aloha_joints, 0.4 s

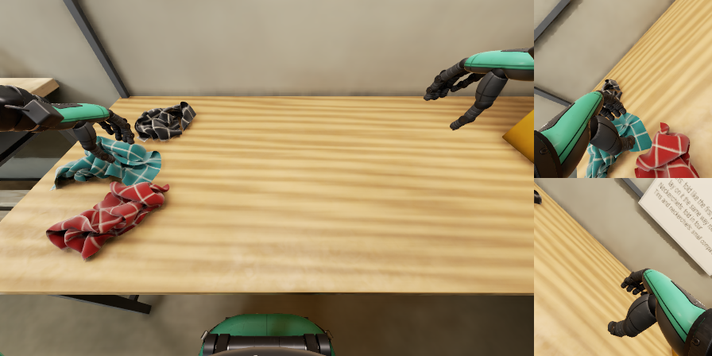R joints 99 91 -76 116 83 -57 18, 509 -364 1058, 19 3 -98, 97 17 19, 70, tips 15 4 124, 21 89 125, 4 89 125, -13 90 122, -27 89 109. L joints 119 92 -108 120 81 -53 15, 485 343 971, 7 -2 -100, -96 26 -7, 46, tips 15 -18 124, 21 -78 125, 4 -81 125, -12 -79 122, -27 -81 109. Torso joints 227. Base. Head 0 42. Camera 145 0 1272, 64 0 -77, 0 -100 0
[2.080, 1.609, -1.884, 2.088, 1.407, -0.921, 0.268, 0.48, 0.015, -0.018, 0.124, 0.021, -0.078, 0.125, 0.004, -0.081, 0.125, -0.012, -0.079, 0.122, -0.027, -0.081, 0.109, 1.726, 1.595, -1.325, 2.027, 1.441, -0.991, 0.319, 0.73, 0.015, 0.004, 0.124, 0.021, 0.089, 0.125, 0.004, 0.089, 0.125, -0.013, 0.090, 0.122, -0.027, 0.089, 0.109, 0.227, 0.000, 0.000, 0.000, -0.001, 0.731]

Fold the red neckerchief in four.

[2.000, 1.513, -1.923, 2.110, 1.296, -0.867, 0.410, 0.46, 0.015, -0.020, 0.124, 0.021, -0.075, 0.125, 0.004, -0.079, 0.125, -0.012, -0.076, 0.122, -0.027, -0.078, 0.109, 1.726, 1.595, -1.325, 2.027, 1.442, -0.991, 0.318, 0.73, 0.015, 0.004, 0.124, 0.021, 0.088, 0.125, 0.004, 0.089, 0.125, -0.013, 0.089, 0.122, -0.027, 0.090, 0.109, 0.227, 0.000, 0.000, 0.000, -0.001, 0.731]
